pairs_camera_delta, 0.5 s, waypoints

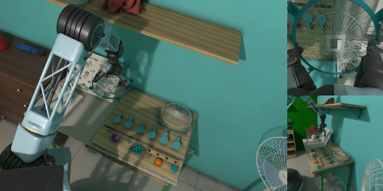R -200 -76 1295, -14 68 72, -92 -36 17, 152, tips 0 -108 162, 30 106 172, 0 117 162, -30 106 172. Camera 1151, 14 -69 -71

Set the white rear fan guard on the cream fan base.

position x=-150 y=-33 z=-13 rotation rx=-0.2 ry=-0.5 rz=+0.6 thumb thumb_x=+0 thumb_y=-36 thumb_z=-33 index index_x=+0 index_y=+22 index_z=-27 middle middle_x=+0 middle_y=-1 middle_z=+0 ring ring_x=+0 ring_y=+23 ring_z=-28
